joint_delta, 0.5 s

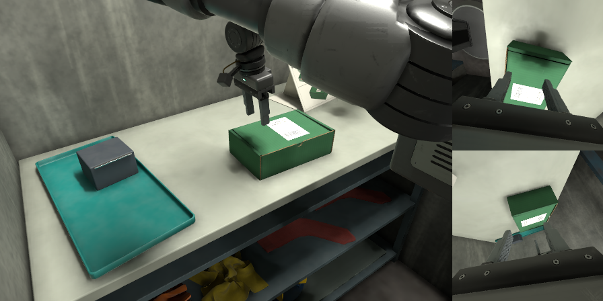R joints 85 38 -89 71 -66 42 38, 587 -196 174, -16 73 -66, -99 -10 13, 60. L joints 106 23 -112 103 -64 13 79, 519 136 163, -1 -14 -99, 100 -3 0, 60. Torso joints 788. Base. Camera -78 560 523, 74 -40 -54, -50 -86 -4

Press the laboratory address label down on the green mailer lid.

R500500499499500501498500 L527566497524478521456500 B500500500
